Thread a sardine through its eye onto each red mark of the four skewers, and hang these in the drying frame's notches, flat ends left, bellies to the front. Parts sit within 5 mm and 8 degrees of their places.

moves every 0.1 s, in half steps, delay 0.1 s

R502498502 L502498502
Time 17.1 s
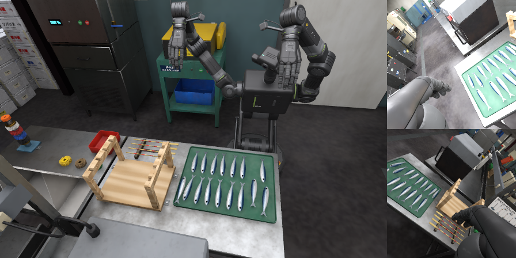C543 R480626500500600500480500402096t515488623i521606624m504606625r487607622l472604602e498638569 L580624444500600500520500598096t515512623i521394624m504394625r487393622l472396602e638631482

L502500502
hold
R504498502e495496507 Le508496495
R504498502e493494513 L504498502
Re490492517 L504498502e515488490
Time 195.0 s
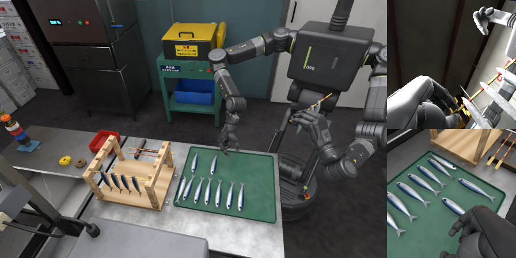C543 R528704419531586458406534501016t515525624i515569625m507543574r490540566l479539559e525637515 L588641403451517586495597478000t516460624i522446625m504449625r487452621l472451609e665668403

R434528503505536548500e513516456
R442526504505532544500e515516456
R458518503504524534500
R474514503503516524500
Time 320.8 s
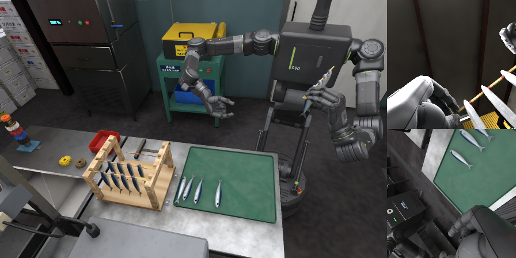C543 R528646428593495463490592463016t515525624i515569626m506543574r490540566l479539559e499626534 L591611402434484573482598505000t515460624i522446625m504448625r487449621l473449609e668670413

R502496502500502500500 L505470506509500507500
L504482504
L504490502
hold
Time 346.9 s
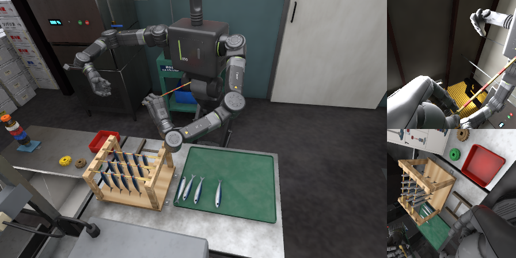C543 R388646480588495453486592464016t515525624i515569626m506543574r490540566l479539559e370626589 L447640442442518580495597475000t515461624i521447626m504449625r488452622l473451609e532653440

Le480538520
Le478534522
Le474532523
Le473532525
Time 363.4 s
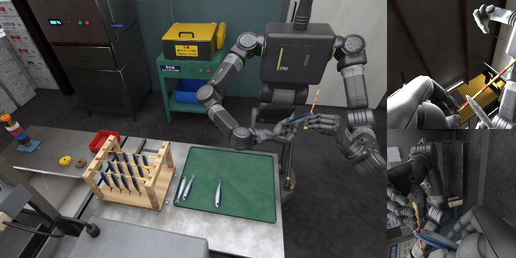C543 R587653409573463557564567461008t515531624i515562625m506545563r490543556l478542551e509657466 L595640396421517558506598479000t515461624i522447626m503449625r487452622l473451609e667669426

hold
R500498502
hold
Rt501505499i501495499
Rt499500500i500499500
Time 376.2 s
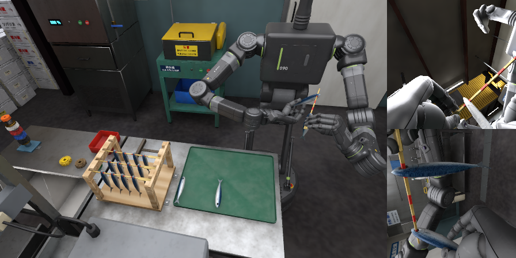C543 R603652434573461556564567463007t515532624i515562625m507545562r489543556l478542551e500658477 L595640396421517558506598479000t515461624i521446626m504449625r487452622l473451609e667669426

R471500451
R471500451
R471500453
R475500458
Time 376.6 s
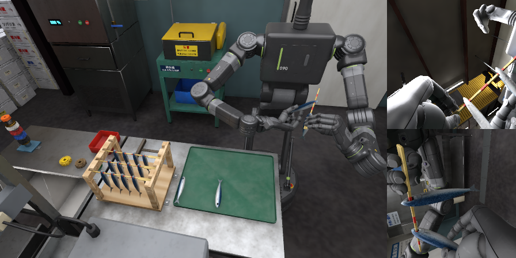C543 R596653424573461556565567463007t515532624i515562625m507545562r489543556l478542551e503658473 L595640396421517558506598479000t515461624i521446626m504449625r487452622l473451609e667669426

R478502464
R485500475e513506489
R490498485e512512495
R497498494
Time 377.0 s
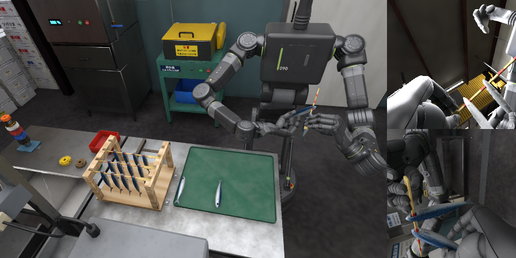C543 R592653418573461556565567463007t515532624i515562625m507545562r489543556l478542551e505658471 L595640396421517558506598479000t515461624i521446626m504449625r487452622l473451609e667669426

hold
hold
hold
R500498500
hold
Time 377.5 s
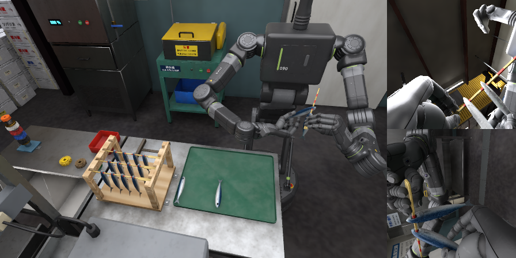C543 R592653418573461556564567463007t515532624i515562625m507545562r489543556l478542551e505659471 L595640396421517558506598479000t515461624i521446626m504449625r487452622l473451609e667669426

R500498500
Rt501507498i501493498
Rt500502499i500498499
R500500502t500499500i500501500
R500506502t500499500i500501500
R500516502t500498500i500502500
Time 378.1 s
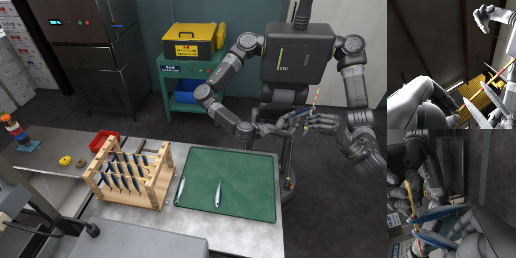C543 R592653418573461556565567463009t515530624i515563625m507545562r489543556l478542551e505659471 L595640396421517558506598479000t515461624i521446626m504449625r487452622l473451609e667669426

R502534502t500498500i500502500
R502550502t500496500i500504500
R500564502
R498572500500502504500t500497500m500499502r500499502l500499501
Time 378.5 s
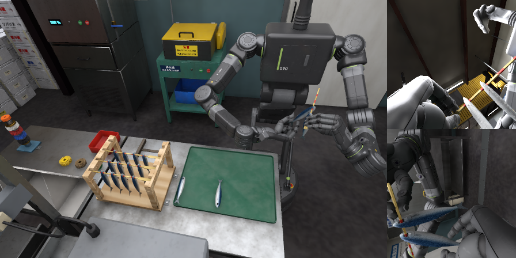C543 R592661418573461556565567463013t515527624i515566625m507545562r489543556l478542551e508663472 L595640396421517558506598479000t515461624i521446626m504449625r487452622l473451609e667669426

R487568493501506510500i500501500m500499505r500498504l500498504
R474560485502512520500i500501500m499500507r500499503l500499503
R457546474501518532500m499500506r500499506l501498505e471470507
R444536466503524544500l501500503
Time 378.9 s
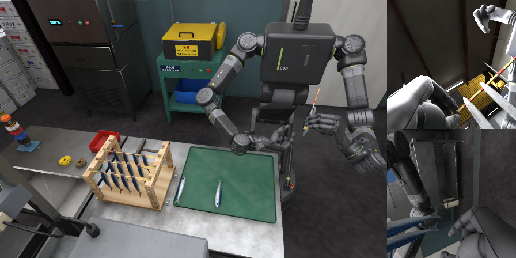C543 R589675415579467552556573461016t515525624i515568625m506545568r490542559l478541554e506663473 L595640396421517558506598479000t515461624i521446626m504449625r487452622l473451609e667669426

R433528459503528550500m500500502r500500504l500500503
R431526459504530552500m500500502r500500502l500500502
R429524459502532554500m500500502r500500502
R429522459502532554500m500500502
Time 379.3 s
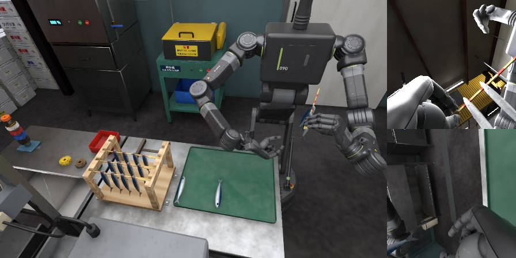C543 R576682407594495535521587456016t515525624i515569625m506544571r490541564l478540558e498652476 L595640396421517558506598479000t515461624i521446626m504449625r487452622l473451609e667669426

R431522459502532552500m500500502l501500501
R431524461504534552500m500500502r500499501
R434524463502534552500
R434524465501534550500m500500502l500499501
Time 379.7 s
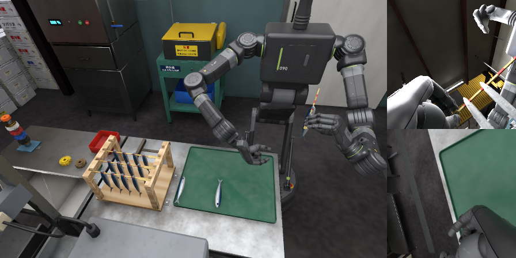C543 R561689398595529513479588458016t515525624i515569625m506544573r490541565l479540559e493642476 L595640396421517558506598479000t515461624i521446626m504449625r487452622l473451609e667669426

R434524467499534550500
R434526469499536550500e498460486
R434524471498536553500
R437524473497536551500
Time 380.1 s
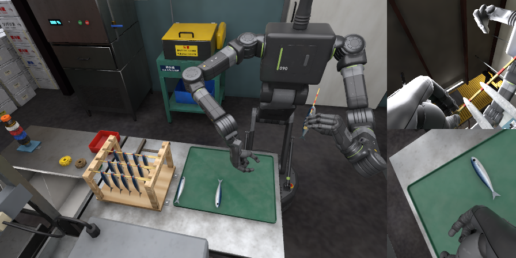C543 R547696390580560492441574468016t515525624i515569625m506544574r490540566l478539560e492635474 L594640396421517558506598479000t515461624i521446626m504449625r487452622l473451609e667669426

R439526474497536551500
R441528476495536551500
R441528478495536551500
R442526480493538549500
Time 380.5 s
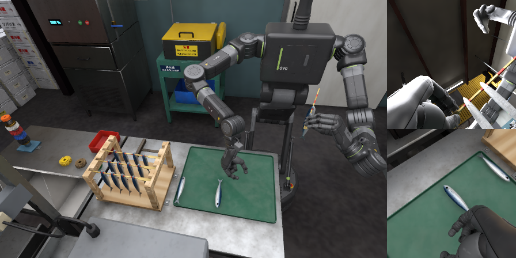C543 R533702384551582474414549485016t515525624i515569625m506544574r490540566l478539560e496633468 L594640396421517558506598479000t515461624i521446626m504449625r487452622l473451609e667669426

R444526484491538549500
R446526488491536549500
R451526493493532545500e542514459
R461520496492528537500
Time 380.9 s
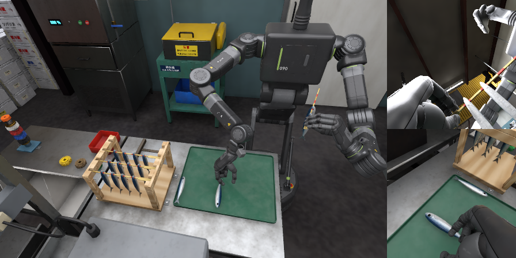C543 R520708381514591462402517506016t515525624i515569625m506544574r490540566l478539560e503635461 L595640396421517558506598479000t515461624i521446626m504449625r487452622l473451609e667669426

R472514497495520529500
R484508500496514519500
R492504501
hold
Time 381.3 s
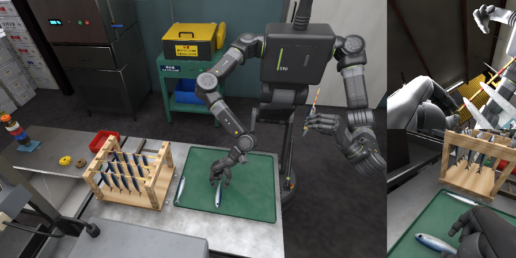C543 R513711380493591458402501518016t515525624i515569625m506544574r490540566l478539560e507637458 L595640396421517558506598479000t515461624i521446626m504449625r487452622l473451609e667669426

hold
hold
R502506504
R500518504
R500528502
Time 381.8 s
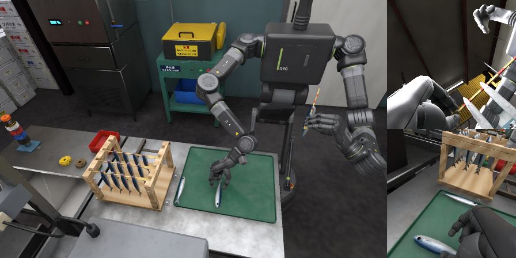C543 R513712380492591458402500519016t515525624i515569625m506544574r490540566l478539560e507638458 L595640396421517558506598479000t515461624i521446626m504449625r487452622l473451609e667669426

R500532502
R502528502500498500500
R500520502t500502500i500498500
Rt500504500i500496500
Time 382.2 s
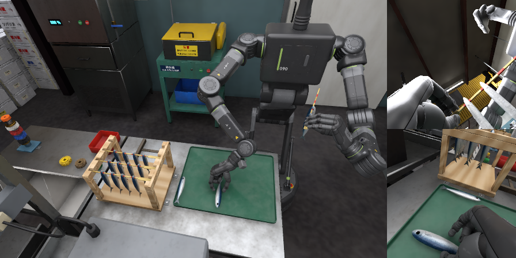C543 R513718380493591458402500518016t515525624i515569625m506544574r490540566l478539560e509642458 L595640396421517558506598479000t515461624i521446626m504449625r487452622l473451609e667669426

hold
Rt500504500i500496500
Rt500504500i500496500
Ri500496500
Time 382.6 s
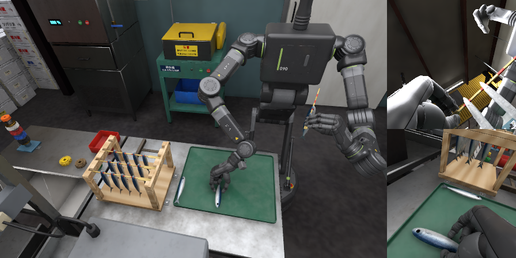C543 R513719380493591458402500518010t516529624i516564625m506544574r490540566l478539560e509642458 L595640396421517558506598479000t515461624i521446626m504449625r487452622l473451609e667669426

Rt499500500i500499500
Rt500508498i501492498m500500499r500500499l501501499
Rt501517494i502484494m500500497r500500497l501501497
Rt502523492i504479492
Ri503480492m500500497r500500497l501500497
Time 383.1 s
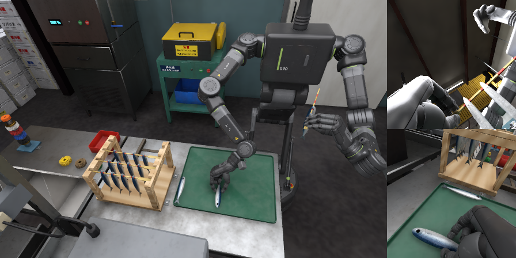C543 R513719380493591458402500518007t516531624i516562625m506544572r490540564l479540557e509642458 L595640396421517558506598479000t515461624i521446626m504449625r487452622l473451609e667669426

R502492502t501515496i502486496m500500497r500500497l501500498
R502484504t500508498i500491497m500500497l501500498
R509470507502496496500m500500497r500500497l500500498e488478503
R519460512503492488500m500500497l500500498
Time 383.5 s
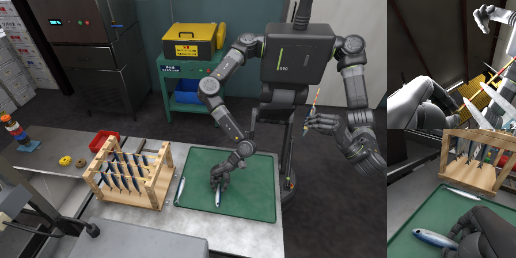C543 R514716380494591459401501517007t516531624i516562625m506544569r490540561l479540555e508640458 L595640396421517558506598479000t515461624i521446626m504449625r487452622l473451609e667669426

R535452522506484477500m500500497r500501497l500500498
R550454535508474467500
R563452547508468459500t500511497m500500497r500501498l500501498
R572454555509464453500t501513496i502488496m500500497r500501498
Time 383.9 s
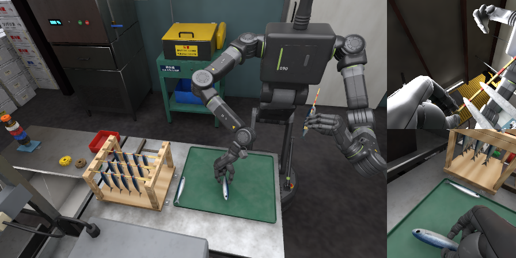C543 R524708386519591464402521503008t515531624i516562625m506544566r490541558l479540553e499634465 L595640396421517558506598479000t515461624i521446626m504449625r487452622l473451609e667669426

R579454560509462451500t501515495i502486495e452476556
R581456562509460449500t502517494i503483494m500501498r500501499l500501499e458482555
R584456565507460449500t502519494i503481493r500502499e462486554
R584454569505460449500t502521493i504479492
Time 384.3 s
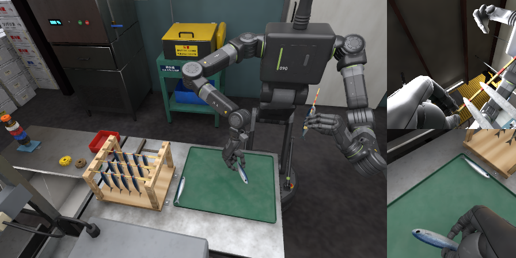C543 R541699399556580478417553480007t515532624i516562625m507545562r490542556l478541551e490631477 L595640396421517558506598479000t515461624i521446626m504449625r487452622l473451609e667669426

R584452571503460449500
R587452575503460449500
R587454577503460449500
R589452577503460449500 Lt499485494i500509497m500505497
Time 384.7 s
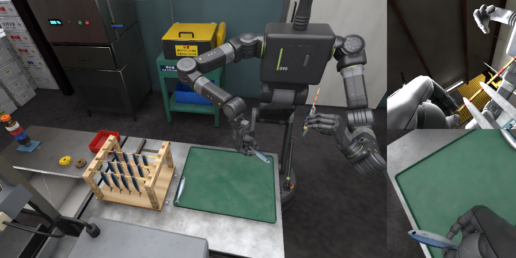C543 R559689414583556498447576463005t514533624i518561625m507545562r490543556l478541551e485631486 L594640396421517558506598479000t515461624i521446626m504449625r487452622l473451609e667669426

R589452577501462450500
R591452579500462448500
R591452577500462448500t504520493
R591452577500462448500e506532503
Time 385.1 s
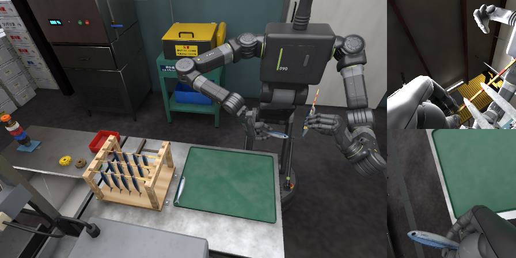C543 R577679429594525521487588454005t514533624i518561625m507545562r490543556l478541551e484636491 L594640396421517558506598479000t515461624i521447626m503449625r487452622l473451609e667669426

R593450576498464446500e513538495
R592450572498466446500
R592450572498466446500
R590450573498466446500t505520493
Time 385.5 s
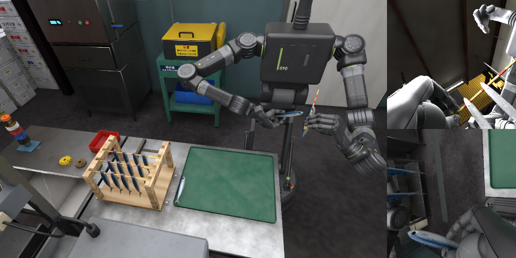C543 R595668445590492544530584455005t515533624i518561625m507545562r490543556l478541551e487645489 L594640396421517558506598479000t515461624i521447626m503449625r487452622l473451609e667669426

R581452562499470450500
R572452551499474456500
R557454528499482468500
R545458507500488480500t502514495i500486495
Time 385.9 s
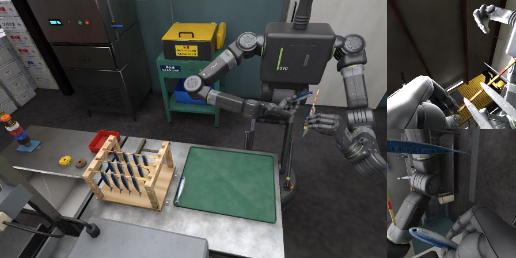C543 R609657455574468559561570462005t517533624i518561625m507545562r490543556l478541551e495657484 L595640396421517558506598479000t515461624i521447626m503449625r487452622l473451609e667669426

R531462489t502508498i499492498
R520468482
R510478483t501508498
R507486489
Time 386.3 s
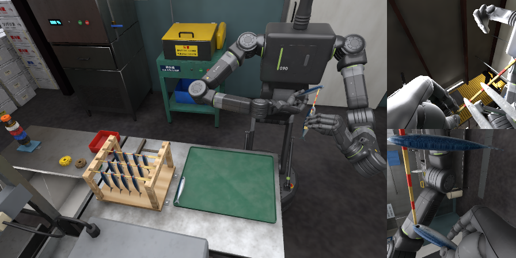C543 R613651452571465561564567463006t518532624i515562625m507545562r490543556l478541551e499658478 L595640396421517558506598479000t515461624i521447626m503449625r487452622l473451609e667669426

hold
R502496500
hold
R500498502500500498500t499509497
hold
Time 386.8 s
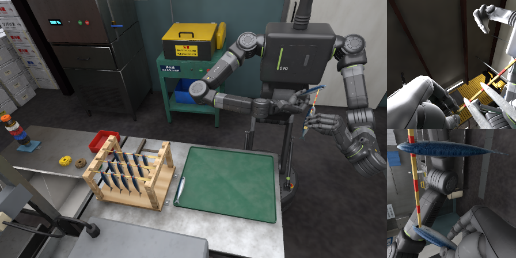C543 R614650451571464561565567463006t518532624i515562625m507545562r490543556l478541551e500658478 L595640396421517558506598479000t515461624i521447626m503449625r487452622l473451609e667669426

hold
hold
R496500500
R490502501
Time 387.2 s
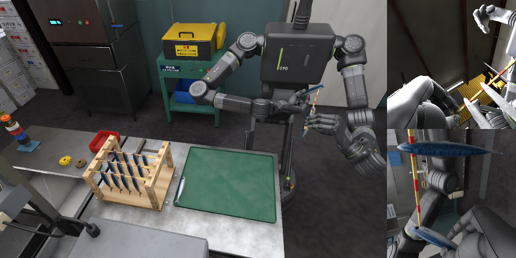C543 R613650451571464561565567463006t517532624i515562625m507545562r490543556l478541551e500658478 L595640396421517558506598479000t515461624i521447626m503449625r487452622l473451609e667669426

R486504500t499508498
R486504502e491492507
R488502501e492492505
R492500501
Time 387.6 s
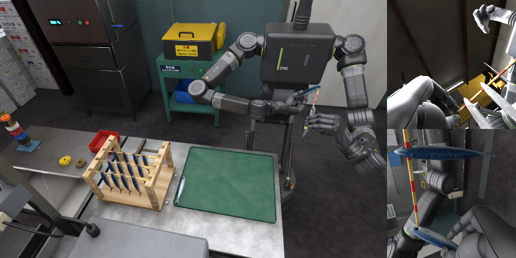C543 R610651451571464560565567463007t516532624i515562625m507545562r490543556l478541551e498657479 L595640396421517558506598479000t515461624i521447626m503449625r487452622l473451609e667669426

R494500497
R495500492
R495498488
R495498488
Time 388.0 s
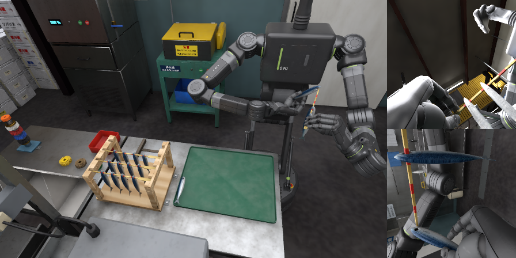C543 R609652449571464560565567463007t516532624i515562625m507545562r490543556l478541551e498657480 L595640396421517558506598479000t515461624i521447626m503449625r487452622l473451609e667669426

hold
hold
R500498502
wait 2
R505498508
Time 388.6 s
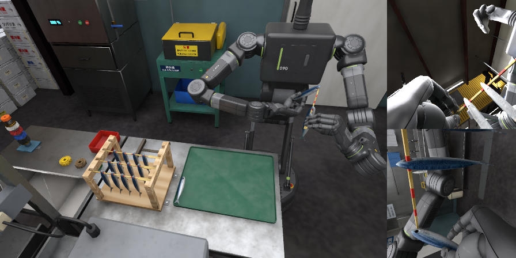C543 R608652448571464561565567463007t516532624i515562625m507545562r490543556l478541551e498657479 L595640396421517558506598479000t515461624i521447626m503449625r487452622l473451609e667669426

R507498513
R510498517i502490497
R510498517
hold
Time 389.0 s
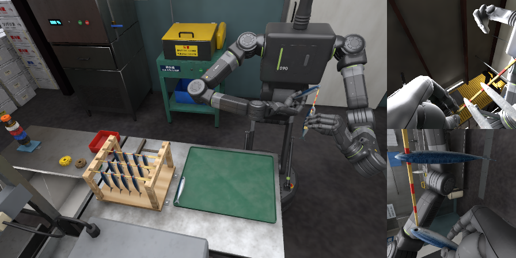C543 R610652450571464561565567463007t516532624i516562625m507545562r490543556l478541551e498657480 L595640396421517558506598479000t515461624i521447626m503449625r487452622l473451609e667669426

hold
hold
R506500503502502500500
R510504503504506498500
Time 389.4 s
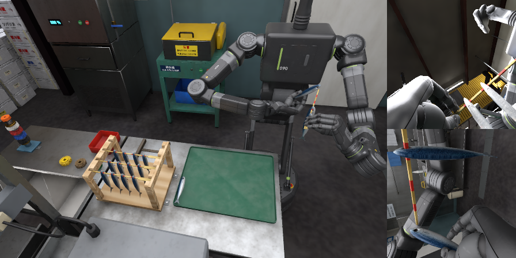C543 R610652451571464560565567463007t516532624i516561625m507545562r490543556l478541551e498657480 L595640396421517558506598479000t515461624i521447626m503449625r487452622l473451609e667669426

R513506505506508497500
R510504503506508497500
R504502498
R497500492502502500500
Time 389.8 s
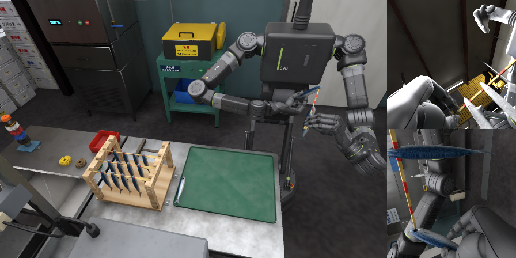C543 R612653451573460555564567463007t516532624i516561625m507545562r490543556l478541551e498659481 L595640396421517558506598479000t515461624i521447626m503449625r487452622l473451609e667669426

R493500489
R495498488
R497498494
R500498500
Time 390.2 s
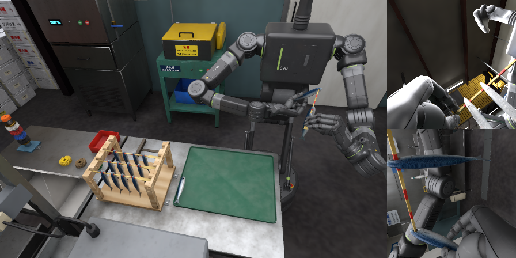C543 R611653448573460555564567463007t516532624i516561625m507545562r490543556l478541551e498659481 L595640396421517558506598479000t515461624i521447626m503449625r487452622l473451609e667669426

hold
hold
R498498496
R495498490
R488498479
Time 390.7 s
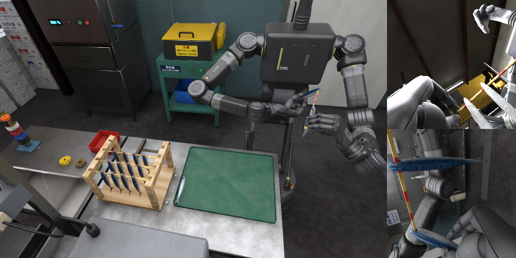C543 R610653447573460555564567463007t516532624i516561625m507545562r490543556l478541551e498659481 L595640396421517558506598479000t515461624i521447626m503449625r487452622l473451609e667669426

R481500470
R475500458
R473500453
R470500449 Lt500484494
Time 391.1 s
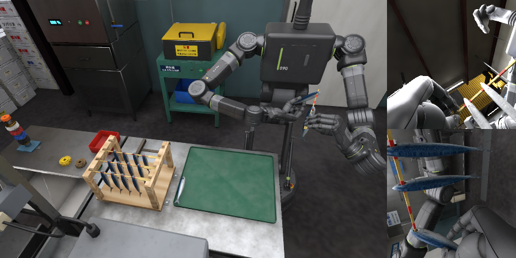C543 R605653439573460555564567463007t516532624i516561625m507545562r490543556l478541551e499659479 L595640396421517558506598479000t515461624i521447626m503449625r487452622l473451609e667669426

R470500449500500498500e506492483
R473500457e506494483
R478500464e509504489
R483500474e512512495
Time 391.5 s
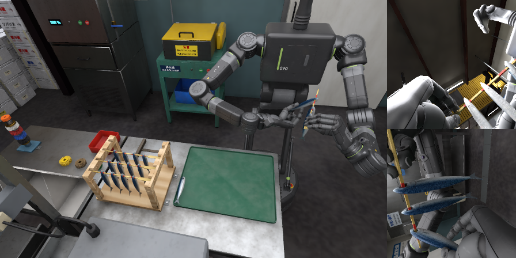C543 R599654430573460555565567463007t516532624i516561625m507545562r490543556l478541551e500658476 L595640396421517558506598479000t515461624i521447626m503449625r487452622l473451609e667669426

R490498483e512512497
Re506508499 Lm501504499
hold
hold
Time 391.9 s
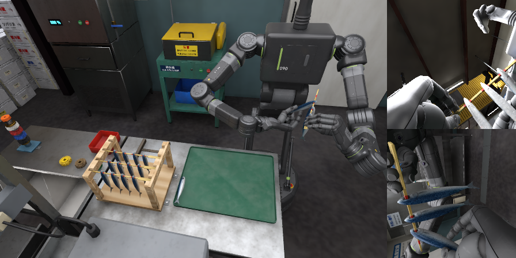C543 R598654428573460555565567463007t516532624i516561625m507545562r490543556l478541551e502660476 L595640396421517558506598479000t515461624i521447626m504449626r487452622l473451609e667669426

hold
Rt501506499i501492498
Rt500502499i500497499
R500500502t500499500i500501500
R500506502i500502500
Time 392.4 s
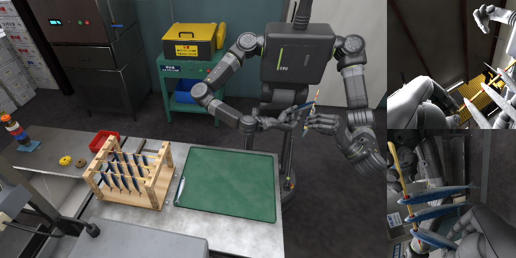C543 R598654428573460555565566463008t516531624i516562625m507545562r490543556l478541551e502660476 L595640396421517558506598479000t515461624i521447626m504449626r487452622l473451609e667669426

R502516502t500499500i500502500
R502534502t500498500i500502500 Lt501483493i499509496m500504497
R502550502t500495500i500505500m500500502r500499501l500499501 Lt501480492i499511496m500505497r501503498
R500564502500500502500m500499506r500499502l501498503 Lt501478490i499512495m501506496r501504498
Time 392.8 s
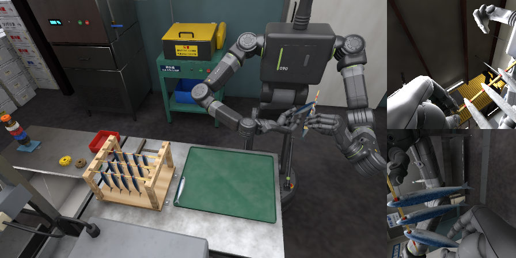C543 R598660428573460555565566463012t516528624i516565626m507545563r490543556l478541551e503662477 L595640396421517558506598479000t515461624i521447626m504449625r487452622l473451609e667669426

R496572500500502504500r500498506l501498505 Lt502477490
R479570492501506510500i499501500m500500506r500499504
R458562482502512520500m500500506r500497504 Lm500505497
R430550469501520532500m500500502r500498503l500500502
